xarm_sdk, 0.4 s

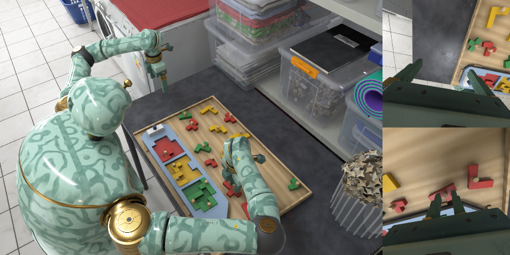R 505 -155 54, -1 0 -100, -10 -100 0, 25. L 494 383 170, 0 0 -100, -1 -100 0, 110. Base. Camera 131 -606 1014, 30 60 -74, 85 -52 -7
right.set_servo_cartesian([505.2, -155.0, 53.7, -179.9, 0.4, -5.5])
right.set_gripper_position(197)
left.set_servo_cartesian([494.0, 382.8, 170.4, 179.7, 0.1, -0.3])
left.set_gripper_position(850)
base.move(0.0, 0.0, 0.0)

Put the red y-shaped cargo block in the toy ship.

right.set_servo_cartesian([503.8, -153.3, 38.4, -179.9, 0.4, -5.5])
right.set_gripper_position(4)
left.set_servo_cartesian([494.0, 382.8, 170.3, 179.7, 0.1, -0.3])
base.move(0.0, 0.2, 0.0)
